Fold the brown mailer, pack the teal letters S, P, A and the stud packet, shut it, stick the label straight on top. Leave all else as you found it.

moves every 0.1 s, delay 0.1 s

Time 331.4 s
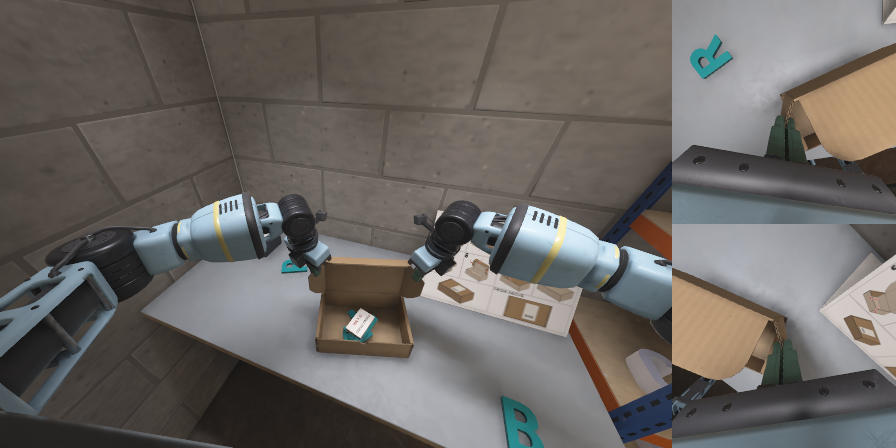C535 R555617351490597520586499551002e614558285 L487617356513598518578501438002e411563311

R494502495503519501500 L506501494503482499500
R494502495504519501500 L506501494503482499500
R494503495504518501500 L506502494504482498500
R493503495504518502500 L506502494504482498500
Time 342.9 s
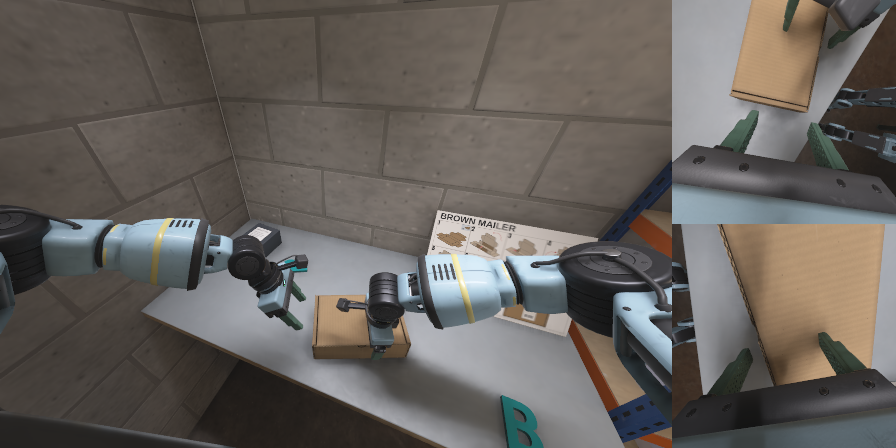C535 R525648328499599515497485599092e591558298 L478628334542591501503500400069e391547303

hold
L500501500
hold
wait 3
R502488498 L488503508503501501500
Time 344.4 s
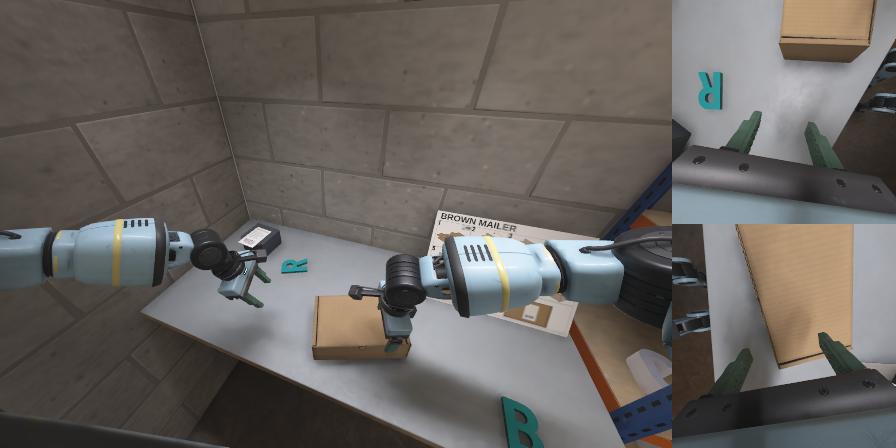C535 R532634325499599514497486599092e600550294 L449630351534592519492523403061e380547293

L494502503
L497502502
L499501501
hold
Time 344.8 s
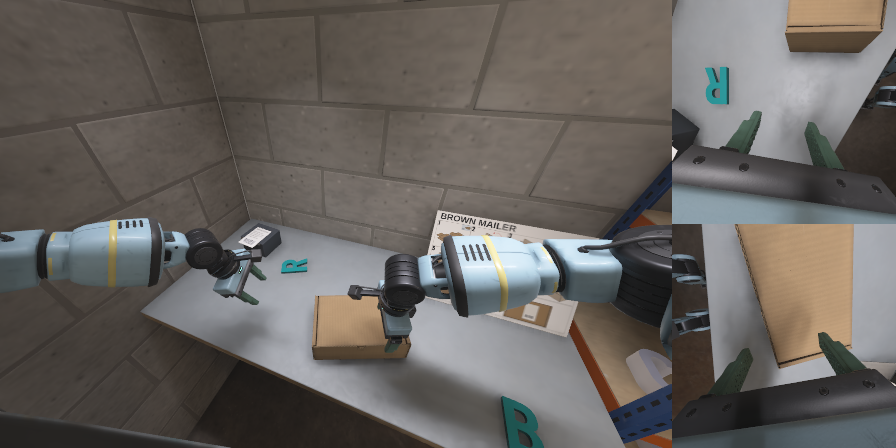C535 R531634326500599514497486599092e599550295 L446630353533592521491525404061e378547292

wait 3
B501500499
B509503494
R500501500 B524507485
B538511476
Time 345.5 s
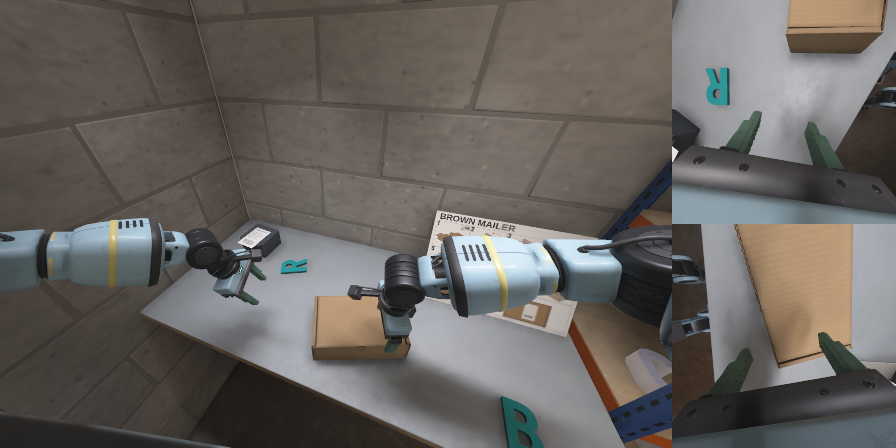C535 R531633326500599514497486599092e599550296 L446630353533592521491526404061e378547293

B544513471
B541512473
B530509480
B514504491
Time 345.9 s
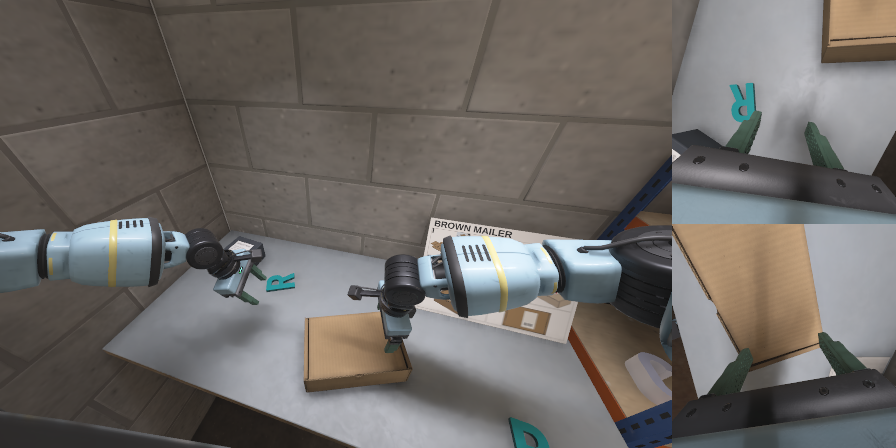C536 R532634325500599513497487599092e599550293 L446631352533592521491525404061e379547290

hold
hold
hold
hold
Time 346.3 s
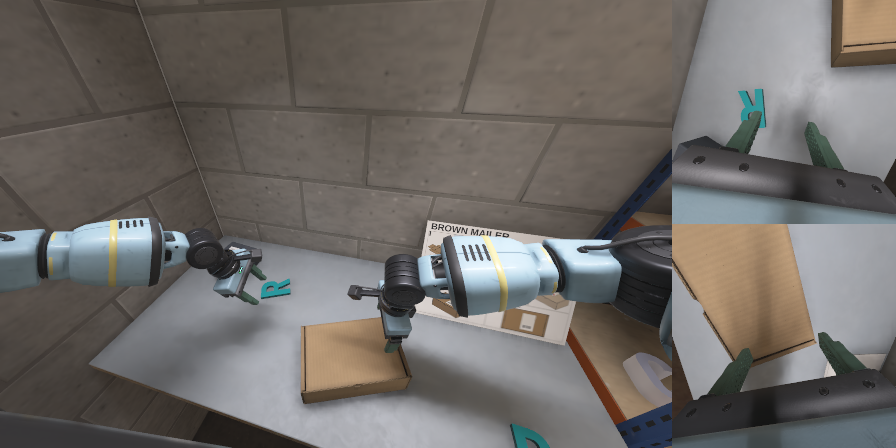C535 R531634326500599514497486599092e599550295 L446630353533592521491525404061e378547292

hold
hold
hold
hold
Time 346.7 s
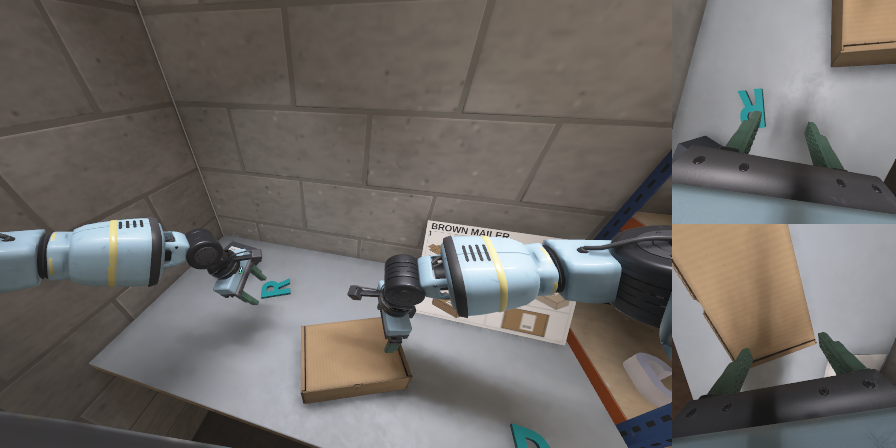C535 R531634325500599514497486599092e599550294 L446630353533592521491525404061e378547292

hold
L489501507502501501497
L477501514505502503500
L466501520507503504497
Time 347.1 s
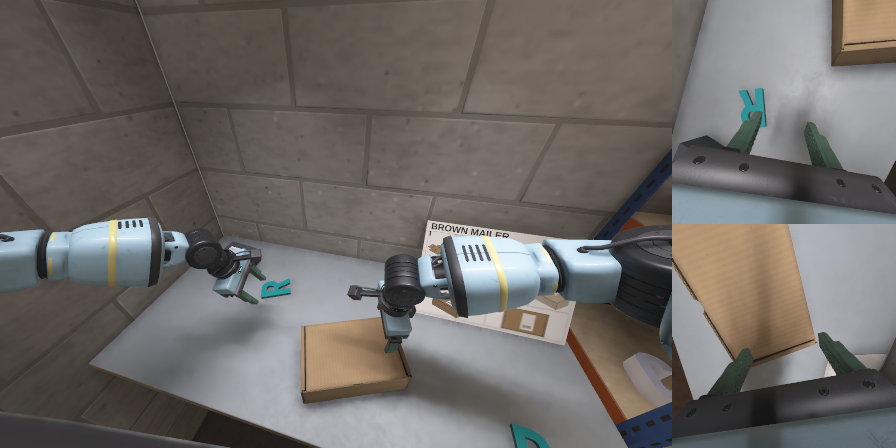C535 R531634325500599514497486599092e599550295 L444630354533592522490526404058e378547291

L459501525508504504494
L456502527509504505500e493502492
L457502528510503506497e496501495
L457501528510503506500e496503496
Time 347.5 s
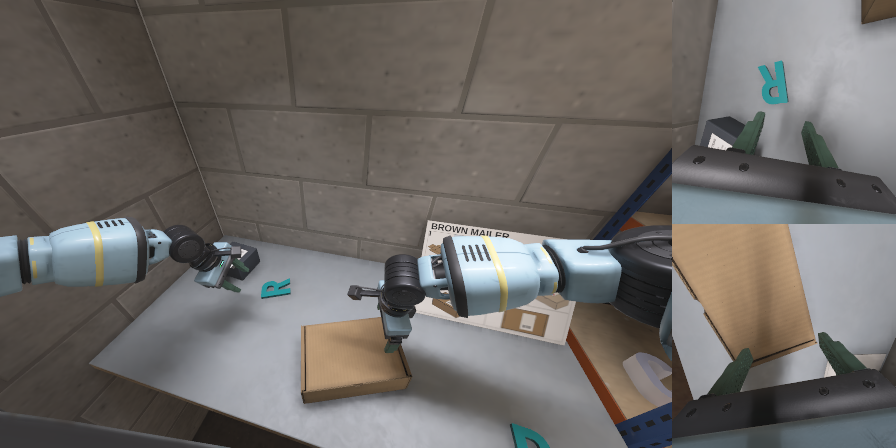C535 R531634326500599514497486599092e599550295 L428631364528591531483537408052e375549288

L457501527509504506497e497506497
L456503526509504506500e498507498
L458501526510503505500e499506498
L467502519507502504500
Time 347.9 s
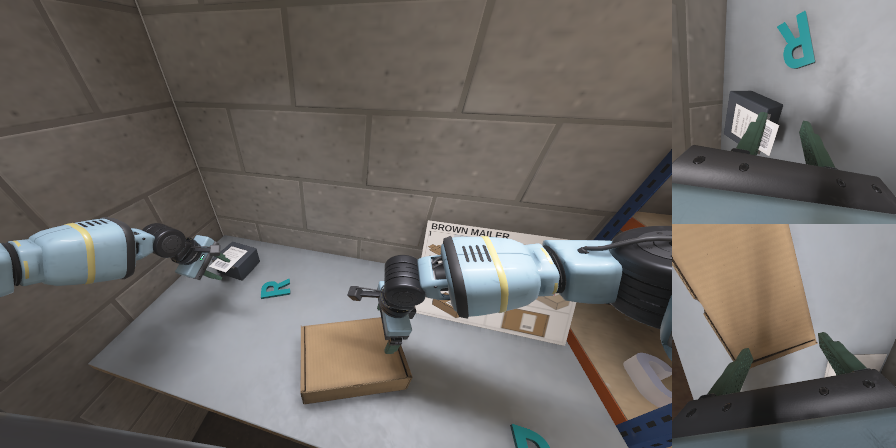C535 R531634325500599514497486599092e599550294 L409631376522588542475547416046e373551286

L478501512505501504500
L488500507503501503500
L493500504
L497501502501500500500
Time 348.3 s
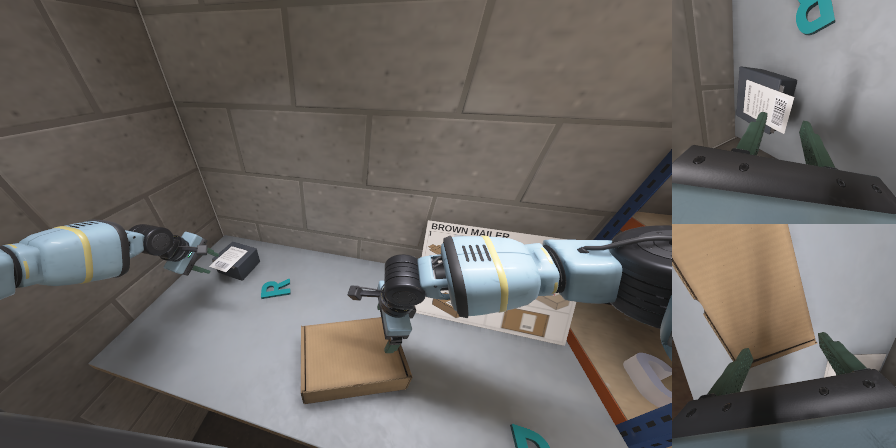C535 R531634325500599514497486599092e599550295 L398632382519585549470553420046e373553286

hold
hold
hold
hold
hold
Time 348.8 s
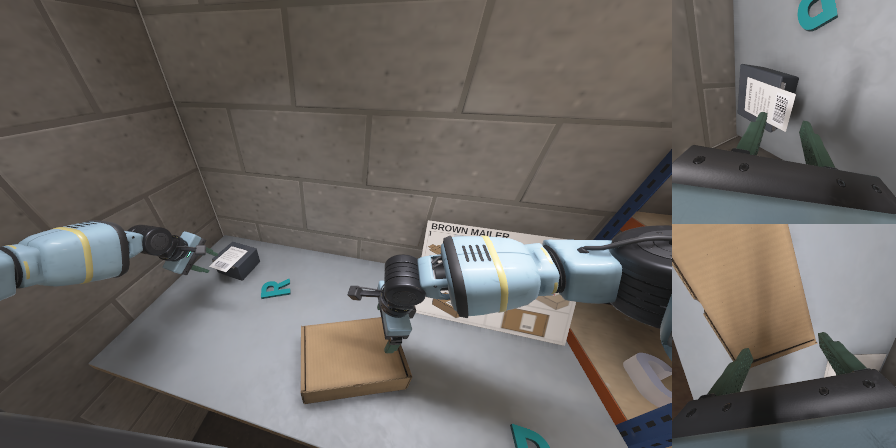C535 R531634325500599514497486599092e599550295 L397632383519585550470553421046e373553286

hold
L501499500
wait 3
L501516509
L503531519499500500500
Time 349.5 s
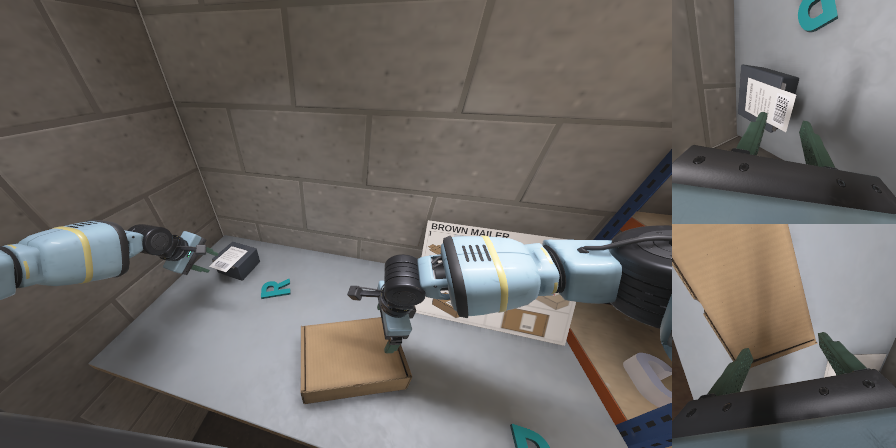C535 R531634325500599514497486599092e599550295 L397632383519585550470553421046e373553286

L506535521
L506528517
L504517512
L503506509
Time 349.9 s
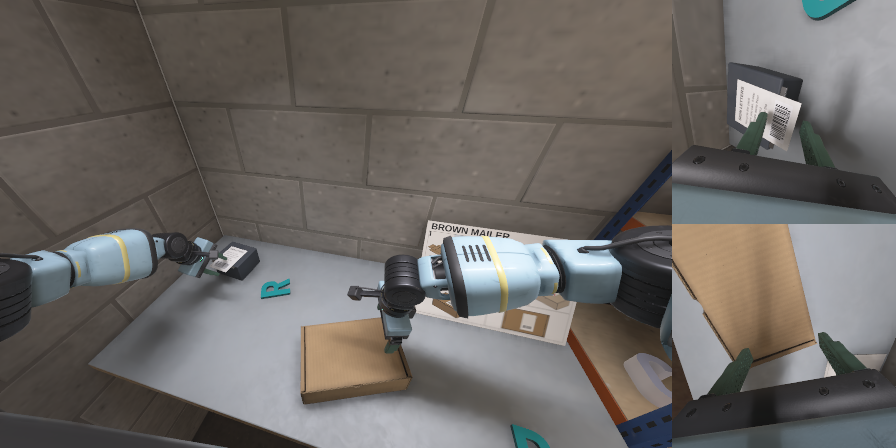C536 R531634325500599514497486599092e599550294 L399645390519585549470552420046e383563294

L503500508
L503498508500500500497
L502495506
L502493505500500500492
